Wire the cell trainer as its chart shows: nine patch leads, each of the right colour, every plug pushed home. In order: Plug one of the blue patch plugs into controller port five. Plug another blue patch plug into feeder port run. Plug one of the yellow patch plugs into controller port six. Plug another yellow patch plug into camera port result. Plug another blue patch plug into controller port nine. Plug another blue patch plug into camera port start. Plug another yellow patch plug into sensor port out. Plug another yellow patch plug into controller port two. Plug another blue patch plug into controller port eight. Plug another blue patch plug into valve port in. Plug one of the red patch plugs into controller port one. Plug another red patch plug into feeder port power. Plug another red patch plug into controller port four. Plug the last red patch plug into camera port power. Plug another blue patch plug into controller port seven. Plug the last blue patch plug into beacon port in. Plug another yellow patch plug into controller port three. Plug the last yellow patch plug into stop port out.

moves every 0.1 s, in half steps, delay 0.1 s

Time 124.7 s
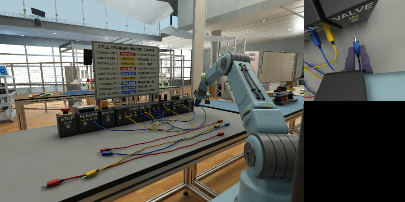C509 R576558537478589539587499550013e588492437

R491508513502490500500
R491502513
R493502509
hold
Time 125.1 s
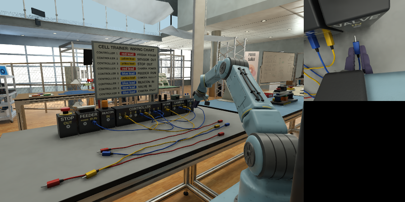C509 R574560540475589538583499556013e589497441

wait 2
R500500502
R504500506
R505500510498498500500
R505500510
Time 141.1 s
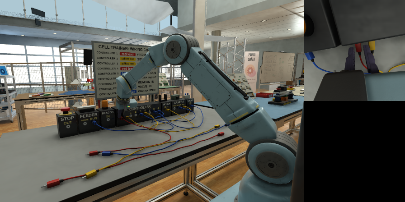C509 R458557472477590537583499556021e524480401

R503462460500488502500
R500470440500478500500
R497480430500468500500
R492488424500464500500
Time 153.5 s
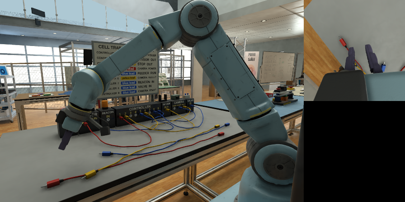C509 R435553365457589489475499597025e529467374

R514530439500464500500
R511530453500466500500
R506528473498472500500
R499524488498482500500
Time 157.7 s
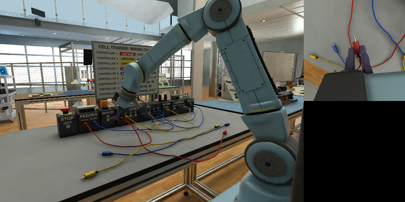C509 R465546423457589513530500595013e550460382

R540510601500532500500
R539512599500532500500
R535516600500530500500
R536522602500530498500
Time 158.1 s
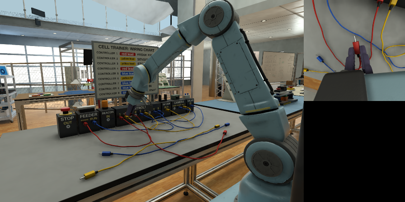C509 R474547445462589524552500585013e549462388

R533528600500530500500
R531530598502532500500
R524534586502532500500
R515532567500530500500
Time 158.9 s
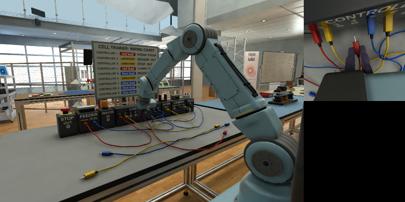C509 R483559479475590537582500557013e538473403

hold
R498500502
R500498500
hold
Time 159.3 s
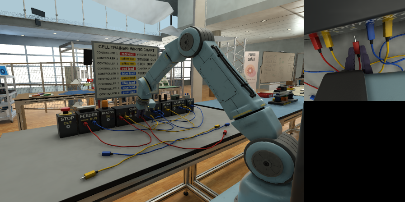C509 R482560481475589537583499556013e537474404

hold
hold
R498500502
R498498504
R496498506500502498500
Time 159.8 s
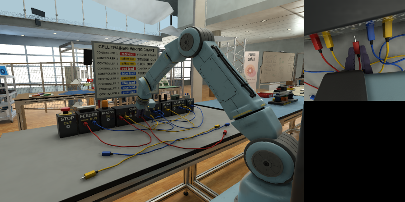C509 R482560481475589537583500556013e537474404

R497500508
R495502508
R497500508
R495498508
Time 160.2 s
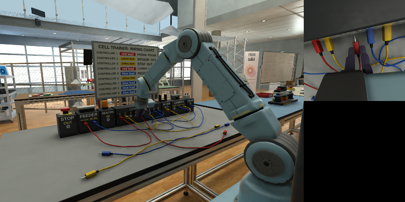C509 R481560483476590537583499555013e536475405

R495500508
R495500508
R495500508
R493500509
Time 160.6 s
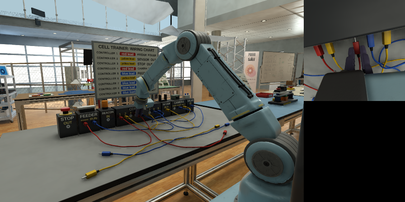C509 R480560484477590537583499555013e535477406

R493500509
R493500509
R491500511
R491500513
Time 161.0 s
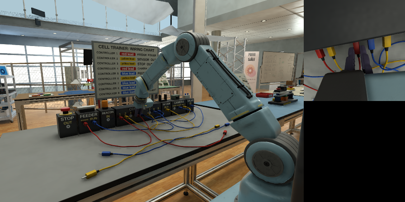C509 R479560486477590537584499555013e534478407

R489500515
R491500513
R500502502500500500500
R498500502502500502500
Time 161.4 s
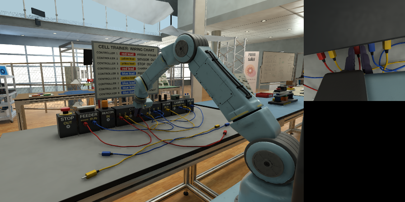C509 R479560486477590536584499555013e534479408

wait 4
R500500500
hold
hold
hold
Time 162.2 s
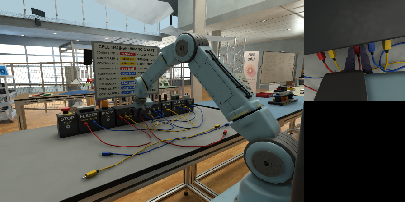C509 R479560486477590537584499555013e534478408

R500500500500500500514
R500500500500500500508
hold
hold
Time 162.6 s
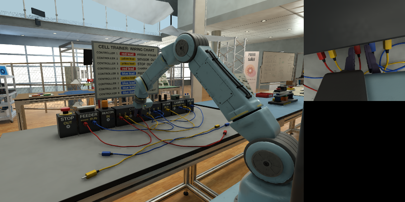C509 R479560486477590537584499555021e534478408

hold
R500498500
R498492496
R500482494502498500500
R501470492502498500504
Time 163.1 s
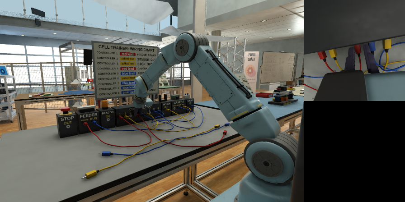C509 R478559486477590537584499555021e534478407

R521464484500504500500
R550462472500510500500
R577466462500518502500
R589478459500524500500
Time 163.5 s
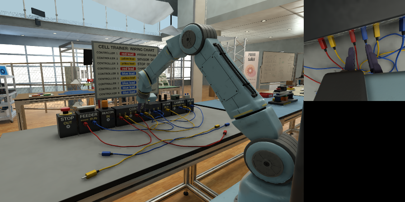C509 R486551481478589539586499551025e538472402

R595490459498528500500
R597494461498530500500
R600496463500530498500
R599500461500528498500
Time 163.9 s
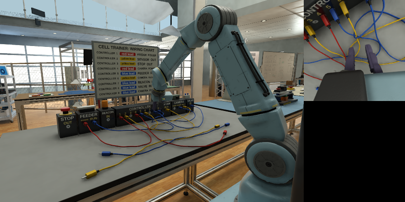C509 R507548472486589543595500531025e548463390

R599502461500528500500
R601502460500530500500
R597502461500530498500
R599504461500528498500
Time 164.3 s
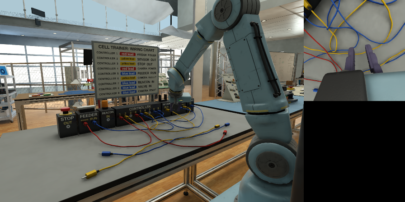C509 R529548463496589545600500510025e557457379

R601508460500530500500
R601508460500530500500
R600510463500528498500
R600512463500530498500
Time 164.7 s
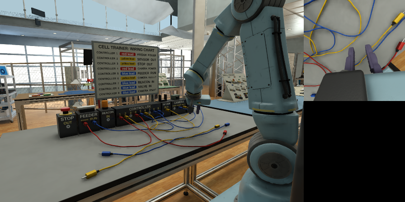C509 R551550454505589545599500488025e568454371

R600518463500530500500
R598522463500530500500
R590526465500530498500
R574530471500530498500
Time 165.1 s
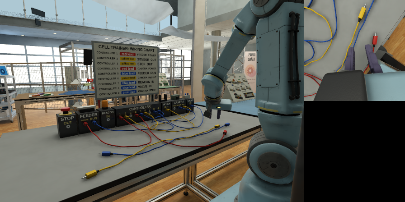C509 R573554446515589543594500466025e578453366

R549532480500524500500
R529530490500518500500
R516522499500512498500
R510514505
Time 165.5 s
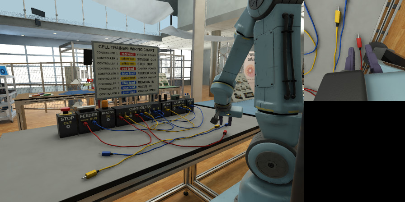C509 R582560442522589540587500451025e577453367

R506508506
hold
hold
R500502500
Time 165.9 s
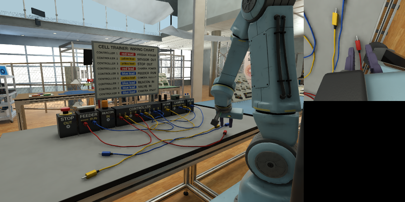C509 R583562443523589539587500450025e574454370

R498510502500502500500
R496518504
R494528504
R498534502500502500500
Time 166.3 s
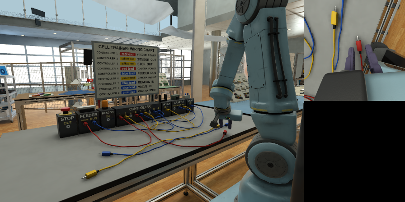C509 R583565443523589539586500449025e571454373

R498530502
R498518502500500500475
R502508500
hold
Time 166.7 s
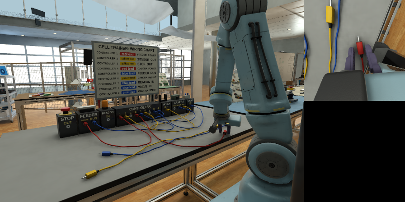C509 R582570444524589539586500449020e562456379

R502500498
hold
hold
hold
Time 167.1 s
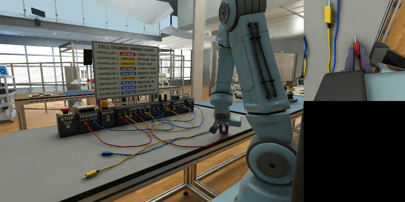C509 R583570443524589539586500449013e562457379

hold
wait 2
R498486500500494500500
R494472502500486500500
R489460513500480500500
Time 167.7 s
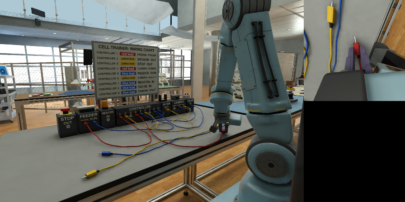C509 R582568443522589540587500452013e564456378

R482452527500474500500
R477448538500472502500
R472448550500474502500
R466450561500474500500e507500508
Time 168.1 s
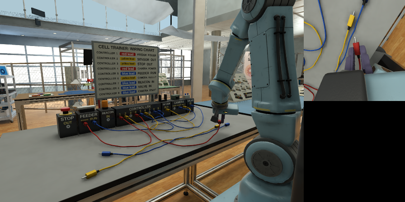C509 R578558450514589543595500469013e574454371

R463454573500472498500e498504526
R459454591500466500500
R451466600500466500500
R451476600500466500500
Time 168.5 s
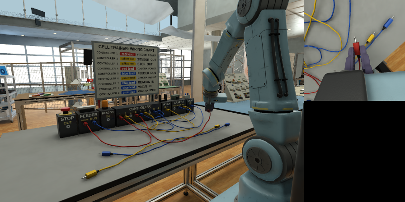C509 R570548467505589545599500490013e574454376

R453488602500466500500
R455498602500466500500
R453510600502466500500
R453520598502466500500
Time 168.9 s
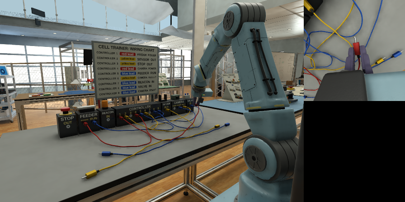C509 R560546490494590544599500515013e571460394

R455530598502468500500
R457538593500468500500
R462542579500468500500
R468540562502468500500
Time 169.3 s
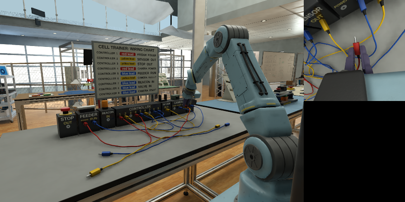C509 R550553511483590541592500539013e571470414

R475534544502472500500
R482528527502480498500
R487516519
R489508515500496500500
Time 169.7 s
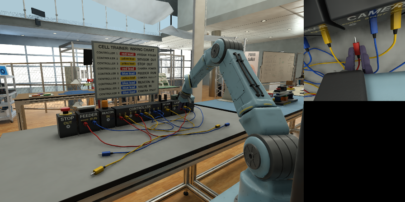C509 R545559519476589538583499555013e573480426

R495502508
hold
R500498500
hold
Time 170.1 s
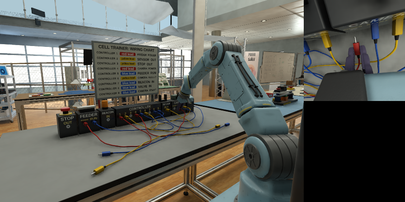C509 R544560521475589538583499556013e573482429

hold
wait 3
R498502504
R495502508498502498500
R495502510
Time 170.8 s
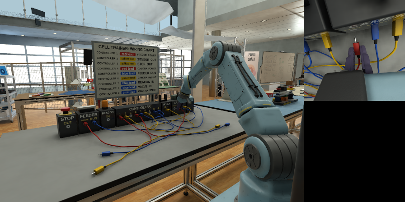C509 R544560522476589538583499556013e573482429

R495500508
R495500508
R493502509
R495500508
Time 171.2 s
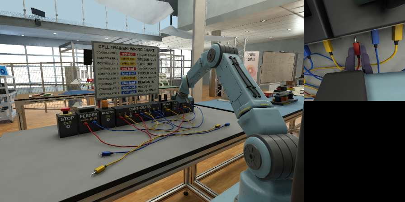C509 R542560524477590537583499555013e571484430

R497498508
R494500506
R495500508
R493500511
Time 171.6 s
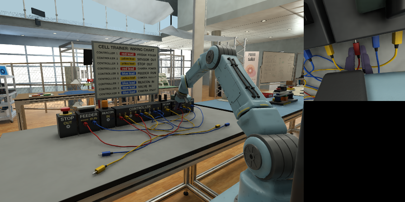C509 R541560525477590537584499555013e570485432

R493500511
R493500511
R491500513
R491500515
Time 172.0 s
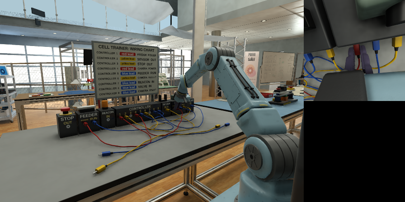C509 R540560526477590536584499555013e569487433

R491500515
R491500513
R500500500502500500500
hold
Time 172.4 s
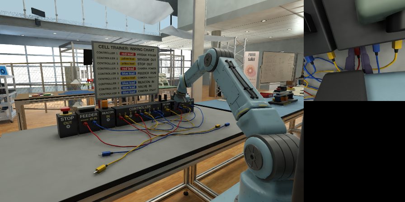C509 R540560527477591536584499555013e569488434

hold
hold
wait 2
R498500500500500500514
R498500500500500500508
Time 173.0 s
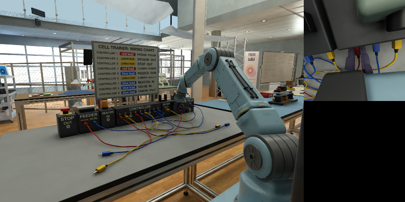C509 R540560527477590537584499555013e569487433

hold
hold
R500498500
R498494498
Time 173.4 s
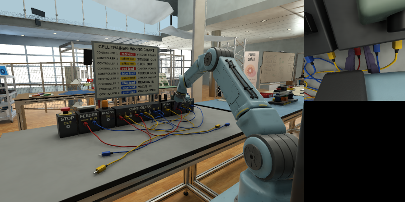C509 R540560527477590537584499555021e569487433

R500484494
R502472494
R511464487500504500504
R526464474500510500500
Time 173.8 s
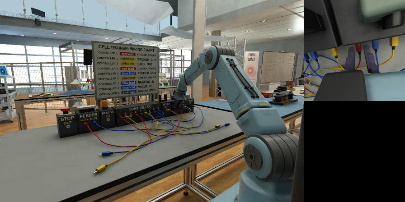C509 R540555526477590537584499555021e569486432

R539468461500520502500
R549478454500530502500
R554486450500536500500
R556490448500538500500
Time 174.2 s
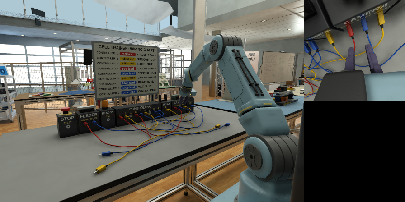C509 R549549517483590541592500539025e570477422

R556494450500538500500
R558498450500538500500
R558500450500538500500
R556502450498538498500
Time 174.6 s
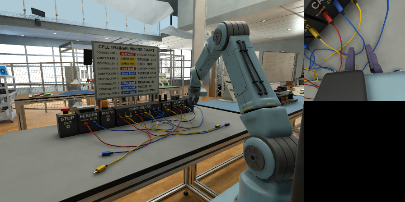C509 R562548506495589545599500510025e569468410

R556502450498536498500
R558506448500536500500
R558508448500538500500
R556508450500538498500
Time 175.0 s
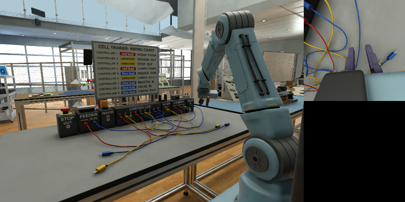C509 R575549494508589544598500482025e568463401

R556510450500538498500
R556514450500536500500
R556520450500538500500
R556524450500538500500
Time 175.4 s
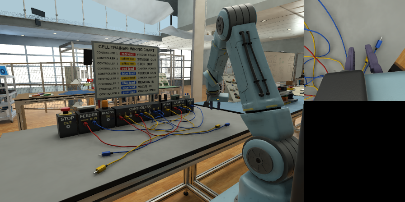C509 R587551483520589540589500455025e566461395

R549528454500538500500
R540532465500538498500
R524532478498532498500
R513528489498524500500
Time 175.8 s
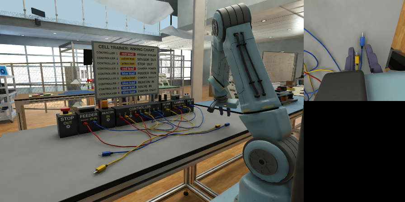C509 R597558474531589533572500431025e562461395

R508520497500516500500
R508514501
R508508503
hold
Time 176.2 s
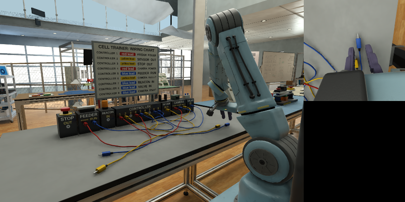C509 R599562473534589530565500424025e558464399

hold
hold
hold
R500508504500504500500
R502518506500508500500
